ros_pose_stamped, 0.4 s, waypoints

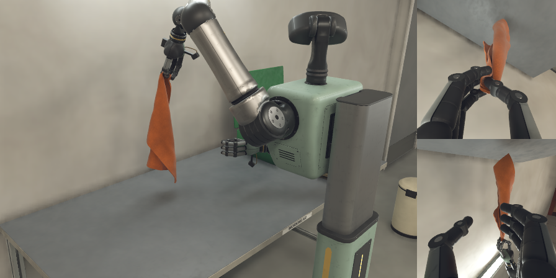R 505 -92 197, 75 66 -1, -66 75 0, 51, tips 0 -35 145, 23 33 147, 0 33 147, -23 33 147. L 625 122 509, 38 0 -93, -40 90 -16, 1, tips 0 4 142, 23 0 143, 0 -14 148, -23 -2 144. Base. Camera -595 1144 814, 66 -67 -34, -71 -70 2
right_pose: {position: {x: 0.5053, y: -0.0922, z: 0.1968}, orientation: {x: -0.252, y: 0.664, z: 0.250, w: 0.658}}
right_gripper: {position: 0.0508}
right_thumb: {thumb_x: 0.0000, thumb_y: -0.0350, thumb_z: 0.1450}
right_index: {index_x: 0.0230, index_y: 0.0334, index_z: 0.1465}
right_middle: {middle_x: 0.0000, middle_y: 0.0335, middle_z: 0.1468}
right_ring: {ring_x: -0.0230, ring_y: 0.0335, ring_z: 0.1469}
left_pose: {position: {x: 0.6248, y: 0.1215, z: 0.5091}, orientation: {x: -0.220, y: 0.956, z: -0.042, w: 0.189}}
left_gripper: {position: 0.0006}
left_thumb: {thumb_x: 0.0000, thumb_y: 0.0043, thumb_z: 0.1422}
left_index: {index_x: 0.0230, index_y: 0.0000, index_z: 0.1433}
left_middle: {middle_x: 0.0000, middle_y: -0.0140, middle_z: 0.1480}
left_ring: {ring_x: -0.0230, ring_y: -0.0024, ring_z: 0.1440}
base: {forward: 0.0000, left: 0.0000, turn_left: 0.000}

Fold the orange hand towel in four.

right_pose: {position: {x: 0.5054, y: -0.0931, z: 0.1967}, orientation: {x: -0.252, y: 0.664, z: 0.251, w: 0.658}}
right_gripper: {position: 0.0502}
right_thumb: {thumb_x: 0.0000, thumb_y: -0.0354, thumb_z: 0.1449}
right_index: {index_x: 0.0230, index_y: 0.0338, index_z: 0.1465}
right_middle: {middle_x: 0.0000, middle_y: 0.0331, middle_z: 0.1467}
right_ring: {ring_x: -0.0230, ring_y: 0.0331, ring_z: 0.1468}
left_pose: {position: {x: 0.6250, y: 0.1202, z: 0.5093}, orientation: {x: -0.220, y: 0.956, z: -0.041, w: 0.189}}
left_gripper: {position: 0.0000}
left_thumb: {thumb_x: 0.0000, thumb_y: -0.0066, thumb_z: 0.1361}
left_index: {index_x: 0.0230, index_y: -0.0001, index_z: 0.1432}
left_middle: {middle_x: 0.0000, middle_y: 0.0016, middle_z: 0.1422}
left_ring: {ring_x: -0.0230, ring_y: 0.0007, ring_z: 0.1424}
base: {forward: 0.0016, left: -0.1083, turn_left: 0.003}
